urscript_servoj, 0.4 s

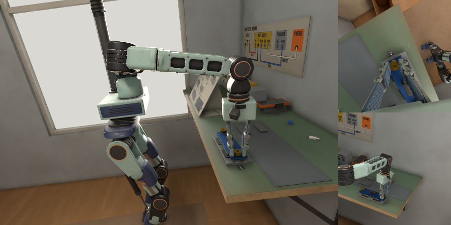R joints 84 78 77 84 103 -78 98, 439 -402 55, 0 0 -100, -98 20 0, 25. Torso joints 408. Base. Camera 232 -957 436, -2 93 -36, 99 -3 -12
servoj([1.4747, 1.3658, 1.3374, 1.4650, 1.8053, -1.3641, 1.7162])
rq_move(210)
set_torso([0.408])
set_base([0.000, 0.000, 0.0000])

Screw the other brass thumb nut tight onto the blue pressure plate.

servoj([1.4757, 1.3643, 1.3375, 1.4675, 1.8059, -1.3634, 1.7199])
rq_move(227)
set_base([0.000, 0.000, -0.0001])
